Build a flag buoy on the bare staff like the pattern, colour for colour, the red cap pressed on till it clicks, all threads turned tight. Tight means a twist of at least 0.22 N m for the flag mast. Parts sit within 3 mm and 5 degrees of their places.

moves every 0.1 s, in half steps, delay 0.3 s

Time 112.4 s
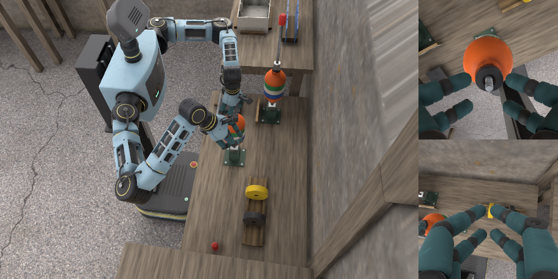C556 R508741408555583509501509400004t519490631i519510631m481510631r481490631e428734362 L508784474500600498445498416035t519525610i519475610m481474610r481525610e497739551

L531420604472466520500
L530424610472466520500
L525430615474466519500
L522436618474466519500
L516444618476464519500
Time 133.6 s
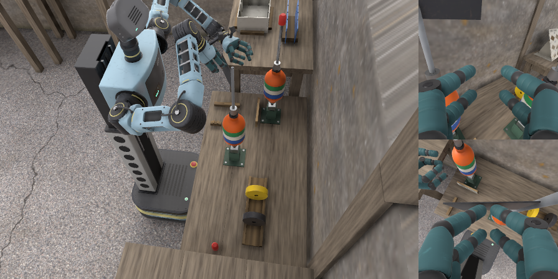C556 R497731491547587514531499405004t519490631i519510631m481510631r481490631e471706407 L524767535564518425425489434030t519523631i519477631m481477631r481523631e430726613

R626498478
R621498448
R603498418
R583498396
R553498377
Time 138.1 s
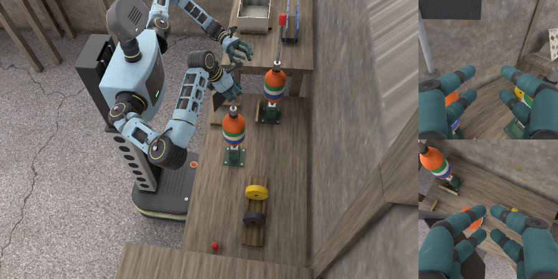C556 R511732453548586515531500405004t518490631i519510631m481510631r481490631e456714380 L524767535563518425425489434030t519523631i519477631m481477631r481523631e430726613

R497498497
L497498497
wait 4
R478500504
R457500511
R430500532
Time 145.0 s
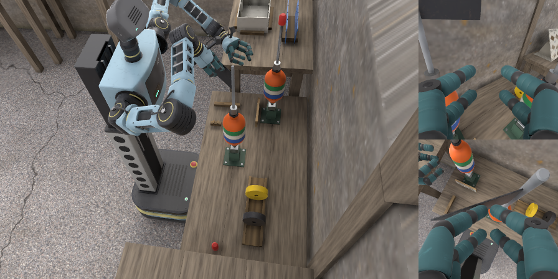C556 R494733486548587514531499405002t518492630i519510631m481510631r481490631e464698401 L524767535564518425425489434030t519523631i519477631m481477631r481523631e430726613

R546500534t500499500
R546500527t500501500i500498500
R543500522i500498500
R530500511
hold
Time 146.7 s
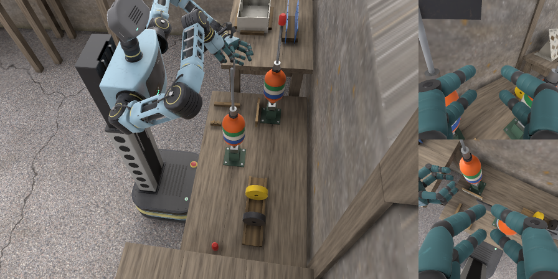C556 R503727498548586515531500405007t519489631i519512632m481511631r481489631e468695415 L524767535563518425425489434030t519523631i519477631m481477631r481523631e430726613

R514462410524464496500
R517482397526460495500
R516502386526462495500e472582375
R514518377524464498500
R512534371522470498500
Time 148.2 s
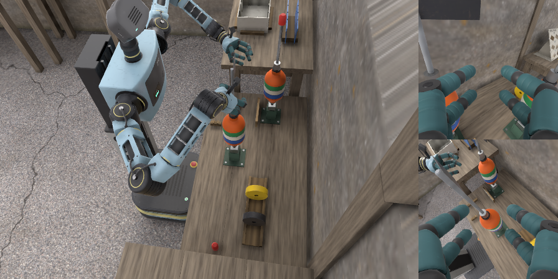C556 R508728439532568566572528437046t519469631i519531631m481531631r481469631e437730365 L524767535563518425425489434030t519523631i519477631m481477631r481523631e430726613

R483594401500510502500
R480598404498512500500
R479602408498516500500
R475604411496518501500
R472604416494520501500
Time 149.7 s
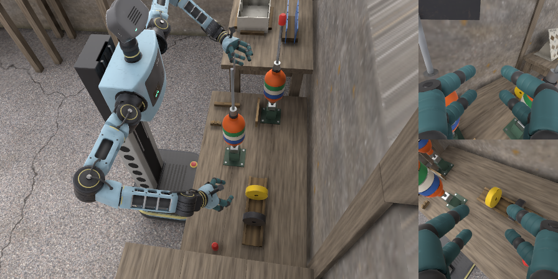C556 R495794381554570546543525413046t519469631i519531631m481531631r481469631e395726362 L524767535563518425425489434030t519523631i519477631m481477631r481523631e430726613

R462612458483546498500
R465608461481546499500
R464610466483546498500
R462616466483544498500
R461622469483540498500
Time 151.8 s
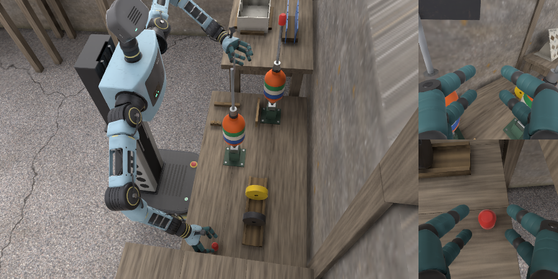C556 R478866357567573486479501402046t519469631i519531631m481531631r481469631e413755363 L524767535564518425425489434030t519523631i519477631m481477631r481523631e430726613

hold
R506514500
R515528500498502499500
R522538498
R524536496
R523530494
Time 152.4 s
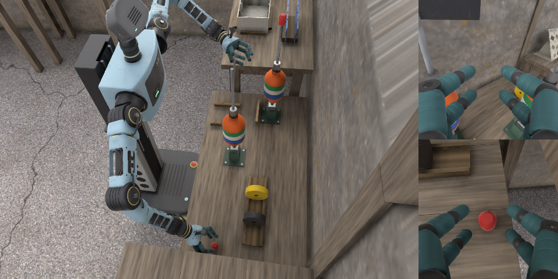C556 R479867357567573486479501402046t519469631i519531631m481531631r481469631e413755364 L524767535564518425425489434030t519523631i519477631m481477631r481523631e430726613

R521524495
R514516497
hold
hold
Rt500506500i500494500m500494500r500506500
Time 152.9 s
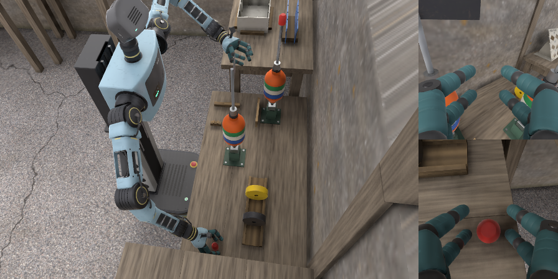C556 R484874356567573485478500402046t519469631i519531631m481531631r481469631e418763367 L524767535564518425425489434030t519523631i519477631m481477631r481523631e430726613

Rt500512500i500488500m500488500r500512500
Rt500512500i500488500m500488500r500512500
Rt500508498i500488497m500489497r500512497
Rt500503500i500496500m500496500r500504500
Rt500509497i500488496m500487496r500514496
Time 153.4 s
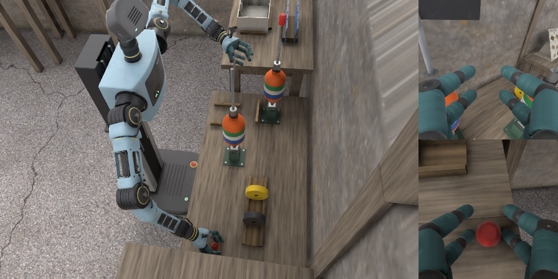C556 R485875356567573484478500403031t519477632i519524631m481524631r481476631e418765368 L524767535564518425425489434030t519523631i519477631m481477631r481523631e430726613

Rt500516494i500478490m500475489r500525489
Rt500517492i500475487m500470486r500530486
R500494500t500493502i500509503m500498500r500501500
R500474500t500489504r500501500
R500452500
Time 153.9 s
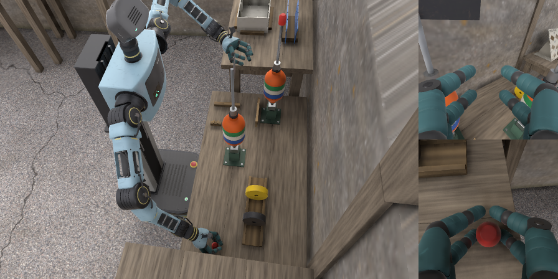C556 R485875356567573484478500403000t519492627i519505626m481519631r481481631e418765368 L524767535564518425425489434030t519523631i519477631m481477631r481523631e430726613

R498434500m500496500
R498432500i500503501r500504499
R499450502
Rm500495499r500505499
hold
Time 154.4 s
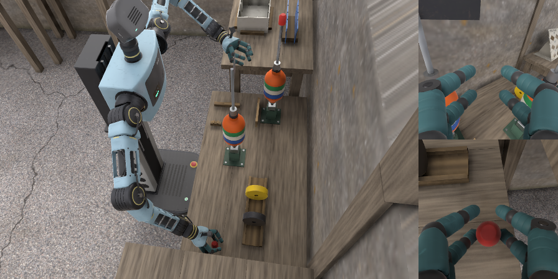C556 R485867355567573484477499403019t519482631i519517631m481521632r481480632e416759365 L524767535564518425425489434030t519523631i519477631m481477631r481523631e430726613

Rm500494498r500506499
hold
R498496500m500493498
R505484503502496501500r500507498
R512470505505492505500m500493498
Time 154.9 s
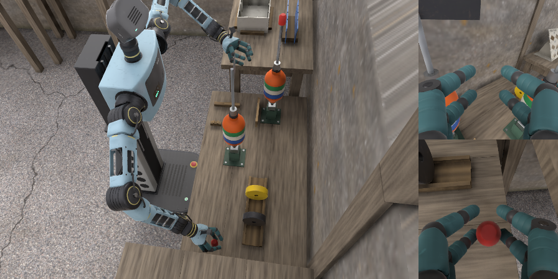C556 R485863356567573484478500403020t519482631i519518631m481520632r481480632e414754363 L524767535564518425425489434030t519523631i519477631m481477631r481523631e430726613

R524446512510484508500r500508497
R534426518515476509500m500492497
R541408525519468510500r500508497
R547398529521462511500r500509497
R551390537523460511500m500491497
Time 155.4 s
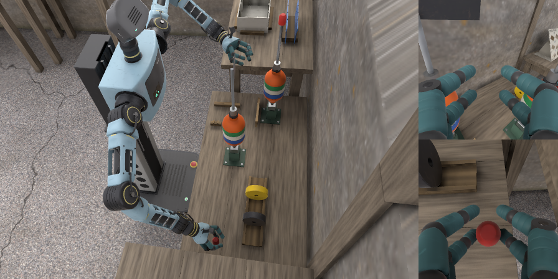C556 R487857357565575491483503401020t519482631i519518631m481520632r481480632e413751362 L524767535564518425425489434030t519523631i519477631m481477631r481523631e430726613

R552384542521460509500
R552380549520460505500r500510497
R552378549517460502500
R550378551516462500500m500490497
R546378552516462500500r500511497
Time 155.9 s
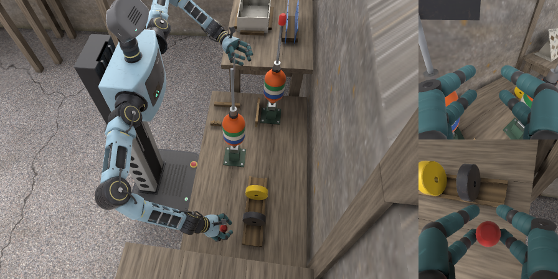C556 R498835364558579519509517402020t519482631i519518631m481520631r481480631e409740360 L524767535564518425425489434030t519523631i519477631m481477631r481523631e430726613

R545380555514464498500
R542382559512466497500m500489497
R541382562511466495500r500512497
R537382565511468495500
R535384565511468493500m500488496
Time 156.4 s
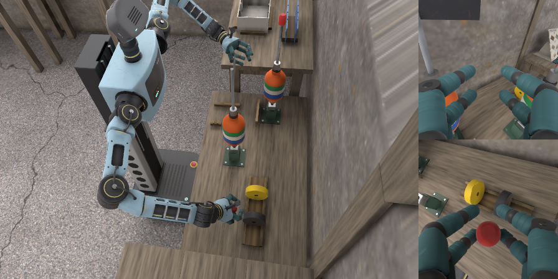C556 R508809376549576543535528411020t519482631i519518631m481520631r481480631e410737360 L524767535564518425425489434030t519523631i519477631m481477631r481523631e430726613

R532386568509468494500r500512496
R530386569508468492500
R527386572508468492500m500487496r500513496e547496505
R524388577506470490500
R520388579506470490500r500513495
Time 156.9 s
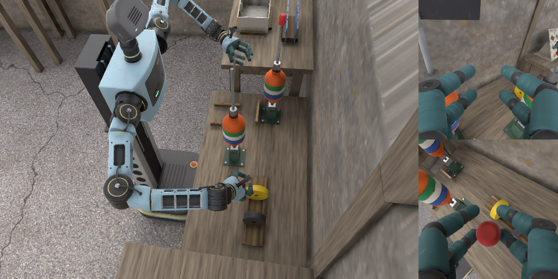C556 R516785390540571559557532424020t519482631i519518631m481520631r481481632e416738360 L524767535564518425425489434030t519523631i519477631m481477631r481523631e430726613

R517392582506470490500m500486495
R513392583505470488500
R510394586505470488500r500514495
R506396589503470487500m500485495
R503398592503468487500
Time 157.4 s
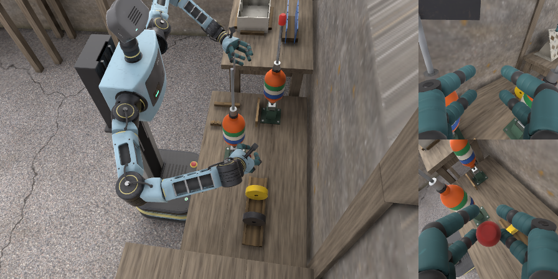C556 R520760407530566569574530440020t519482631i519518631m481520631r481481631e427737362 L524767535564518425425489434030t519523631i519477631m481477631r481523631e430726613

R500400595500468485500
R494402597500468485500e565470535
R490406599500468485500m500484495e565466537
R485408603498468486500r500515494e567462543
R481412604498466484500e564462548
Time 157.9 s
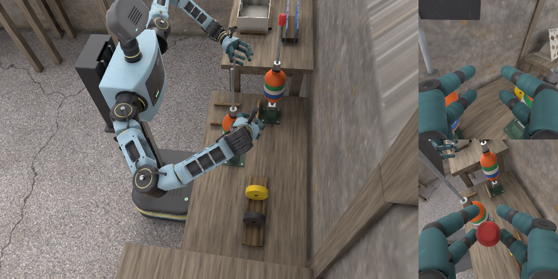C556 R522738427519563576588523459020t519482631i519518631m481520631r481481631e441734366 L524767535564518425425489434030t519523631i519477631m481477631r481523631e430726613

R476418607496464484500
R470422609494464483500m500483494r500516494
R465428612492462484500
R458436612489460482500
R454448609490464484500
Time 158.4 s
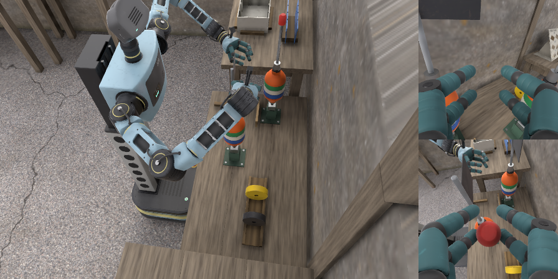C556 R518719449506563577598512483020t519482631i519518631m481519632r481481631e455726376 L524767535564518425425489434030t519523631i519477631m481477631r481523631e430726613

R453462599491470488500m500482494
R463490572494482493500r500517494
R475512541
R489520513m500482493
R496512499
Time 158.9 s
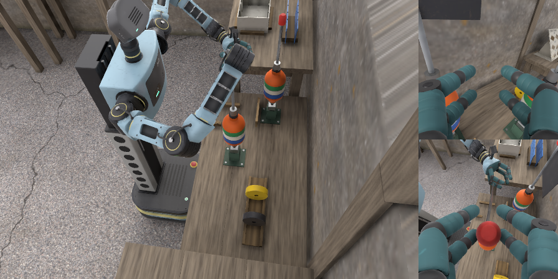C556 R509708473493569572600501509020t519482631i519518631m481519632r481481631e466716390 L524767535564518425425489434030t519523631i519477631m481477631r481523631e430726613

hold
Rm500481493r500518494
hold
hold
Rr500519493
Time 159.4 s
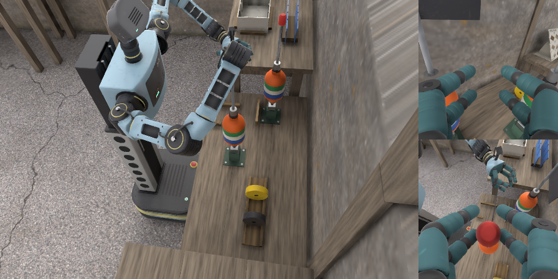C556 R507711476492570571599500510020t519482631i519518631m481519631r481481631e468716392 L524767535563518425425489434030t519523631i519477631m481477631r481523631e430726613

R495500497m500481492
R495500495
hold
Rm500481492r500520492
hold
hold
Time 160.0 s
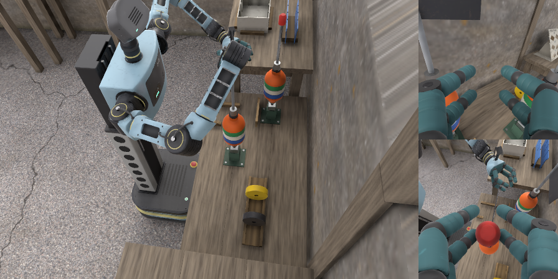C556 R507711476492570571599500510020t519482631i519518631m481519631r481480632e468717392 L524767535564518425425489434030t519523631i519477631m481477631r481523631e430726613

R498504499498500499500t500504500i500496500m500494498r500507498
R498512499496500499500m500498499r500503499
R498516499t500504500i500496500m500499499r500502499
R498518499t500504500i500495500r500502499
R498518499498500500500t500504500m500499499r500502499
R498518499t500504500i500496500m500499500r500501500
R498518499t500504500i500495500m500499500
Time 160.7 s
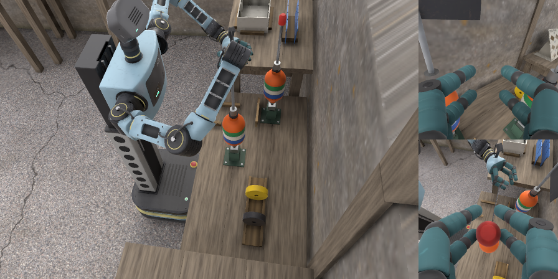C556 R507712476493571570599500511013t519486631i519515631m481520631r481480632e468717392 L524767535564518425425489434030t519523631i519477631m481477631r481523631e430726613

R498518499t500504500m500499500
R497518497502500500500t500504500i500495500
R497514497506500500500t500504500i500496500
R499508494517500502500t500504498i500493497m500491497r500510497e491522480
R498502492527500501500t500510494i500483490m500480492r500521492
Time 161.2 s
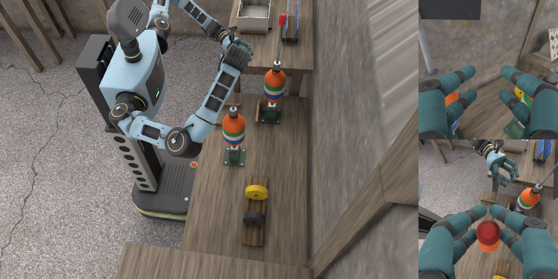C556 R507716476492571570599500511001t519492631i519508631m481521631r481479632e467719391 L524767535563518425425489434030t519523631i519477631m481477631r481523631e430726613

R499500488538500503500t500504497i500491495m500488496r500512496
R497500488542498504500t500500499i500498498m500495499r500505498
R499500488545498505500i500498499
R497502488545498505500i500499499
R497502488547500505500t500501500i500498499
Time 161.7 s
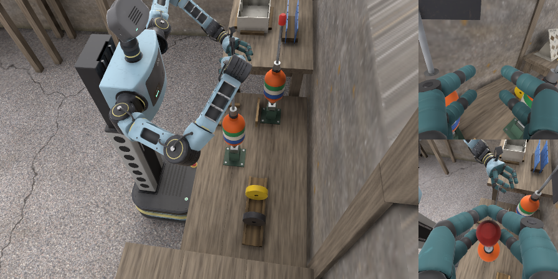C556 R507718475492561579599500510000t519494630i519505630m481520631r481481631e465725386 L524767535563518425425489434030t519523631i519477631m481477631r481523631e430726613

R497502488547500505500
R498502490544500503500t500502500i500497499
R498504490538500505500
R498508492528500503500
R499512494517500502500t500504498i500492497m500489497r500511497
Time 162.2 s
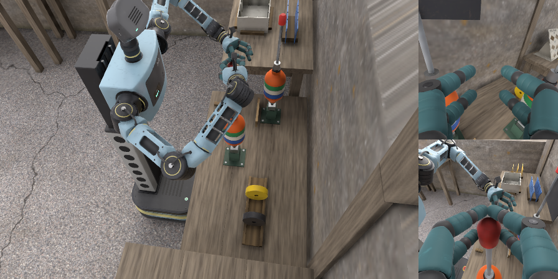C556 R508718474490531594599500511000t519493630i519506630m481521631r481481631e461739381 L524767535563518425425489434030t519523631i519477631m481477631r481523631e430726613

R498516499t500512494i500481490m500478491r500522491
R498518499t500518489i500472481m500468484r500532484
R498524499
R500528498
L500500498
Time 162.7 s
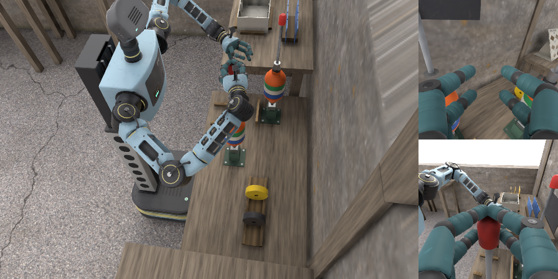C556 R508719473490512599599500511000t519494630i519506630m481520631r481481631e457747380 L524767535563518425425489434030t519523631i519477631m481477631r481523631e430726613

Rt499516491
hold
hold
R502516500
R502506500
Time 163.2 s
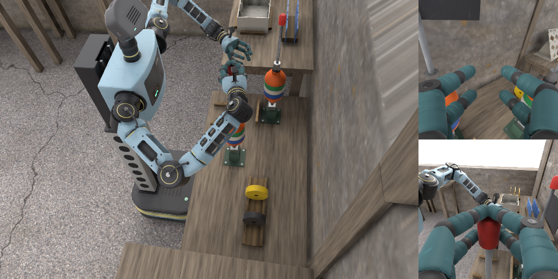C556 R507719472490511599599499510000t519495629i519505630m481519631r481482631e457748380 L523767535564517425425490434030t519523631i519477631m481477631r481523631e430726613

R502498500e504490501
R502490500e504488501
Ri500474482e502490500
R496492499
hold
hold
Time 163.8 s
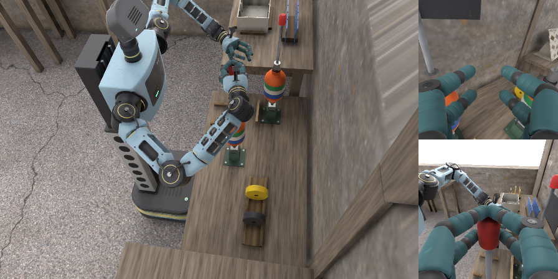C556 R508719473489512599599500511000t519495629i519505630m481519631r481482631e458747380 L524768535563518425425489434030t519523631i519477631m481477631r481523631e430726613

hold
R496496499t500515491i500474483m500470485
R498498499t500505496i500486491m500480491r500520491
Rt500484502i500512500m500501499r500498499
R497498495t500471502i500531501m500517500r500482500
R497496482i500533502m500519500r500479500
R501494463t500480500m500518500r500481500
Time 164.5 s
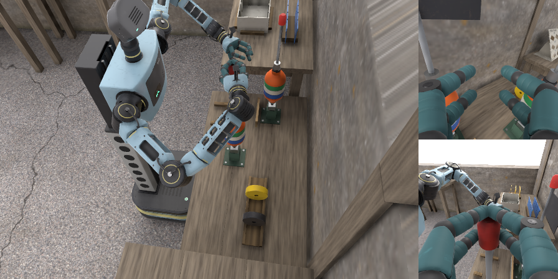C556 R508719473489512599599500511000t519494629i519505630m481519631r481482631e457747379 L524767535563518425425489434030t519523631i519477631m481477631r481523631e430725613

R506488434t500491500m500508500r500491500
R508482409r500498500
R508478395
R508478393
R506480410e488484486
